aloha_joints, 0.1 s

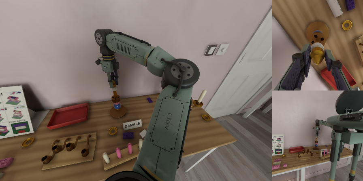R joints 47 120 -80 85 120 -102 164, 737 13 263, 0 0 -100, -85 52 0, 30. Torso joints 576. Base. Camera 241 -19 560, 78 -18 -59, -22 -98 0
[0.826, 2.093, -1.389, 1.476, 2.087, -1.773, 2.871, 0.25, 0.576, 0.000, 0.000, 0.000]

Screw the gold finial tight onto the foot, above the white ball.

[0.828, 2.093, -1.388, 1.480, 2.085, -1.770, 2.872, 0.34, 0.576, 0.000, 0.000, 0.000]
